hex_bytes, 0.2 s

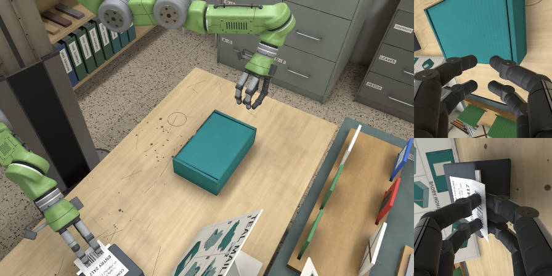R -280 851 328, 54 64 -55, -45 77 45, 0, tips 18 -8 146, 18 3 146, -18 5 145, -18 -8 146. L 134 755 764, -30 83 -47, 64 54 55, 14, tips 18 15 147, 18 -15 146, -18 -15 147, -18 15 146. Base. Camera 934, 1 77 64, 100 -1 0

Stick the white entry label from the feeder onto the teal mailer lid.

80079174F800800800FFF800800800800800800800800800800800800800800800800800800E46800800800800800800800800800800800800800800800
